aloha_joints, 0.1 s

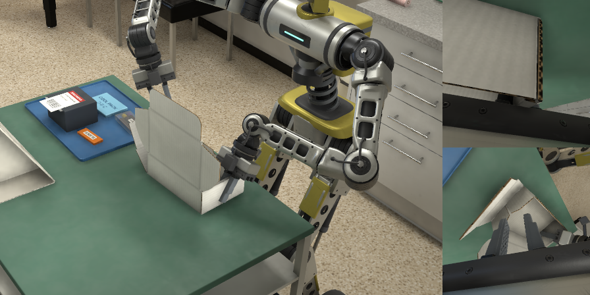R joints 112 48 -121 102 122 -64 -20, 429 -167 155, -10 35 -93, -86 45 26, 25. L joints 42 34 -69 117 20 -89 73, 444 114 24, 55 3 -84, -6 100 0, 9. Torso joints 400. Base. Camera 1344 1138 1093, -55 -63 -56, -77 63 4
[0.739, 0.601, -1.201, 2.038, 0.351, -1.555, 1.276, 0.08, 1.961, 0.844, -2.107, 1.778, 2.134, -1.109, -0.350, 0.23, 0.400, 0.000, 0.000, 0.000]

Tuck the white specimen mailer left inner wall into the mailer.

[0.771, 0.581, -1.194, 1.921, 0.368, -1.451, 1.202, 0.06, 1.931, 0.939, -2.102, 1.710, 2.232, -1.100, -0.283, 0.23, 0.399, 0.000, 0.000, 0.000]
